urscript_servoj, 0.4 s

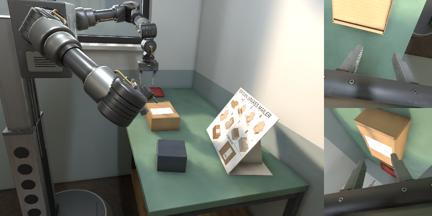R joints 56 49 -93 131 -8 -47 13, 463 -108 1006, 59 56 -58, -71 1 -71, 50. L joints 103 21 -115 106 -67 6 -97, 497 158 1038, 1 -1 -100, -100 3 -1, 60. Torso joints 856. Base. Camera 245 -1074 1407, 25 89 -38, 97 -25 6
servoj([0.9796, 0.8560, -1.6317, 2.2889, -0.1348, -0.8285, 0.2277]) # right
rq_move(138) # right
servoj([1.7960, 0.3586, -2.0070, 1.8581, -1.1657, 0.0991, -1.6924]) # left
rq_move(116) # left
set_torso([0.856])
set_base([0.000, 0.000, 0.0000])

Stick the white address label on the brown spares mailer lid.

servoj([0.9800, 0.8539, -1.6319, 2.2899, -0.1358, -0.8323, 0.2286]) # right
servoj([1.7958, 0.3568, -2.0079, 1.8561, -1.1676, 0.1028, -1.6929]) # left
set_base([0.000, 0.000, -0.0004])
